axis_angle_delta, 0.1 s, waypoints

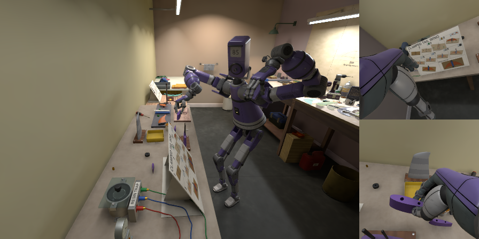R 532 -101 233, 28 31 -91, 75 -67 0, 9, tips 14 32 124, 23 57 126, 6 57 126, -10 43 56. L 348 379 474, 0 0 -100, -100 0 0, 96, tips 15 12 123, 21 -106 124, 4 -106 125, -13 -107 122. Base. Camera 1041 918 698, -41 -81 -42, -89 45 1

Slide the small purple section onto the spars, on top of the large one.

right position: -0.2 4.3 -0.1; rotation: 0.02 -0.01 1.00 11.7; gripper: 0.0; thumb: 0.3 1.9 -0.7; index: -0.2 -1.2 -0.4; middle: -0.1 -1.0 -0.4; ring: 0.0 0.0 0.0
left position: 0.0 0.0 0.0; rotation: -0.10 1.00 -0.01 0.1
base: 0.0 0.0 0.0
